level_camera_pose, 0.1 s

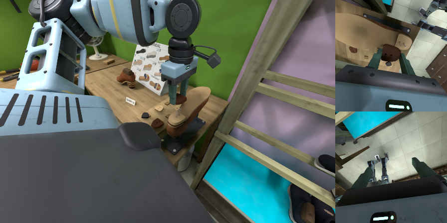R 368 115 -189, 0 100 0, 58 0 -82, 110. L 36 219 316, 0 100 1, -66 1 -75, 48. Base. Head 55 42. Camera 425, 0 67 74, 100 0 0
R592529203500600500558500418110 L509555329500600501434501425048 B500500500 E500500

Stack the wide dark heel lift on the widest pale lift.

L513555316500600500432500427037 E499500
